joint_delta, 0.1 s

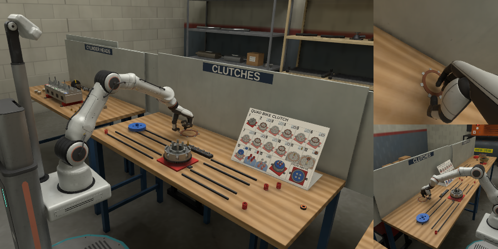R joints -8 32 84 -27 35 20, 795 84 32, -1 0 -100, 99 -14 -1, 17, tips 24 39 155, 24 94 157, 9 62 105, -14 57 94, -31 55 85. Torso joints 389. Base. Camera -361 -1243 755, 62 69 -36, 75 -66 2

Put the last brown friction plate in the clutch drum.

R501515509494474521499t500500500i500500500m500500500r500500500l501499500 B500500500
